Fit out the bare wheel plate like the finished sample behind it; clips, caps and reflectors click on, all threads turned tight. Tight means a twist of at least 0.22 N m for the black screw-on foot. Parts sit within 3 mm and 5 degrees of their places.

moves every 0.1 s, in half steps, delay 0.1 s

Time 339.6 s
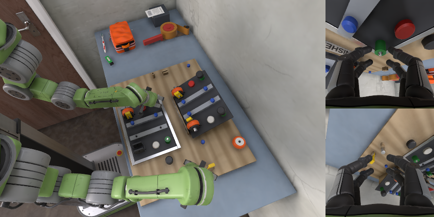C562 R516674276515595527413500549031t519476646i518524647m482523646r482477647e440654264 L473699372522586545410499544035t518525646i518474646m482475647r482525647e385659356

L497494500e498488501
L498472501
L504450507500502500500t500499501i500502501m500501500r500499500
L524440532498514501500t500497499i500505499m500506498r500493498
L546440558498526501500t500499500i500501500m500501500r500499500
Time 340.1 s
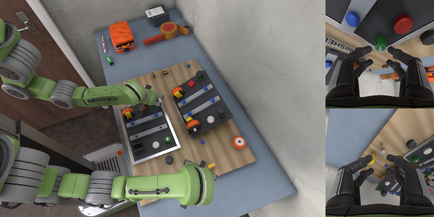C562 R516674276515595527413500549031t519476646i518524647m482523646r482477647e440654264 L474694372522586545411499545034t518525646i518475646m482475647r482525647e385656356

L560450578497534503500
L565464584497534503500
L569476589497532503500r500501500
L569484589498532501500
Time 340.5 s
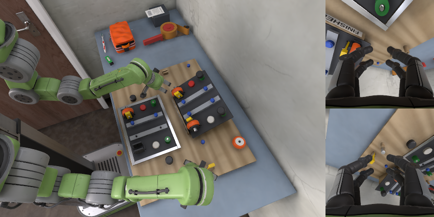C562 R516674276515595527413500549031t519476646i518524647m482523646r482477647e440654264 L487684388529588537423498564032t518524646i518476646m482477647r482524647e397652361

L569492589498532501500
L570498587498532501500
L572506589496532501500
L570512587496532501500
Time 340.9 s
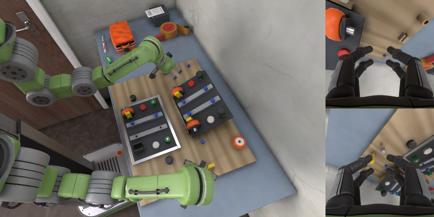C562 R516674276515595527413500549031t519476646i518524647m482523646r482477647e440654264 L500683403534589530437498578032t518524646i518476646m482476647r482524647e407650368

L567520587498530501500
L568528584498530501500
L563538578497530500500
L556542570497528500500
